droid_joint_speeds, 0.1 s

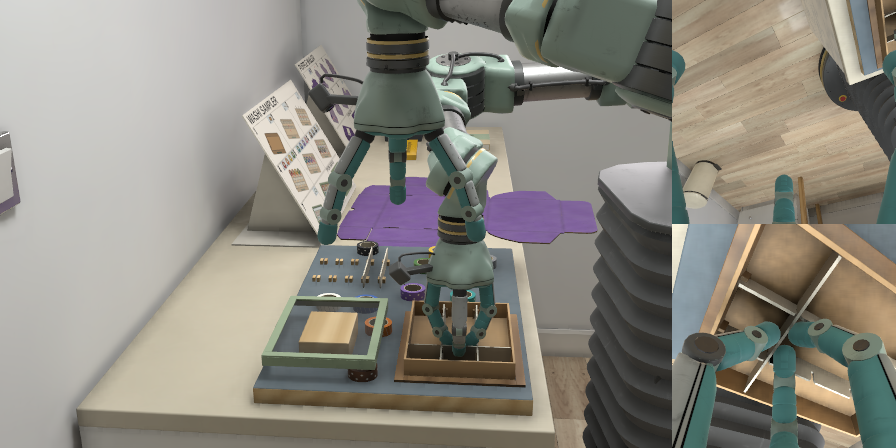R joints 89 5 -103 98 -120 91 -17, 425 62 54, 0 2 -100, -10 -99 -2, 9, tips 0 -12 146, 11 6 146, -11 7 147. L joints 117 45 -98 89 -116 126 -90, 509 287 309, 0 0 -100, 0 -100 0, 142, tips 0 82 147, 71 -41 147, -71 -41 147. Torso joints 340. Base. Camera 529 1103 578, 5 -95 -32, -100 -4 -4

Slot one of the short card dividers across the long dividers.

[0.00, 0.00, 0.00, 0.00, 0.00, 0.00, 0.00, 0.89, 0.000, 0.000, 0.000, 0.000, 0.000, 0.000, 0.000, 0.000, 0.000, 0.00, 0.00, 0.00, 0.00, 0.00, 0.00, 0.00, 0.00, 0.000, 0.000, 0.000, 0.000, 0.000, 0.000, 0.000, 0.000, 0.000, 0.000, 0.000, 0.000, 0.00]
